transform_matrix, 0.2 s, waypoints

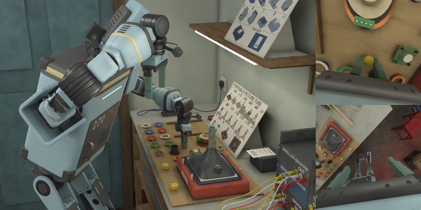R 403 -182 526, 0 0 -100, 0 -100 0, 110. L 318 437 35, 0 0 -100, 53 -85 0, 29. Base. Camera 844 -1352 926, -33 88 -34, 94 34 -2
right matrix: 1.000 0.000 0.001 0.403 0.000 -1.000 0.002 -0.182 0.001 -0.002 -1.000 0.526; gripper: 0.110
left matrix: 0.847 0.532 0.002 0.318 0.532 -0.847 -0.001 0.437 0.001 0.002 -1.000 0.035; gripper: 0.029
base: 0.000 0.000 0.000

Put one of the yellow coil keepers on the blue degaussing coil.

right matrix: 1.000 -0.001 0.000 0.403 -0.001 -1.000 0.001 -0.182 0.000 -0.001 -1.000 0.526
left matrix: 0.847 0.532 -0.004 0.326 0.532 -0.847 0.000 0.436 -0.003 -0.002 -1.000 0.049; gripper: 0.000
